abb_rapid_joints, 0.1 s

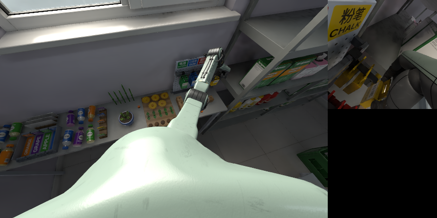R joints 35 56 47 -28 -79 42, 678 -518 1047, -8 -1 -100, 18 -98 -1, 29, tips 19 23 149, 19 89 150, 8 52 87, -14 49 77. Torso joints 716. Base. Camera 96 -10 1679, 50 -7 -87, -14 -99 0
MoveAbsJ [34.7,56.2,47.3,-28.4,-79.5,42.3], vmax, fine, tool0;
g_MoveTo 28.9;
Set_thumb [19.4,22.7,148.6];
Set_index [19.1,88.9,150.4];
Set_middle [8.4,52.5,86.7];
Set_ring [-13.5,49.2,77.0];
Set_torso [715.6];
Set_base [0.0,0.0,0.0];

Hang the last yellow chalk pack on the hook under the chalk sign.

MoveAbsJ [34.6,56.2,48.1,-28.3,-80.2,42.0], vmax, fine, tool0;
g_MoveTo 13.1;
Set_thumb [19.4,29.2,147.5];
Set_index [20.2,82.5,149.0];
Set_middle [8.3,52.5,83.1];
Set_ring [-13.5,49.1,74.0];
Set_torso [711.8];
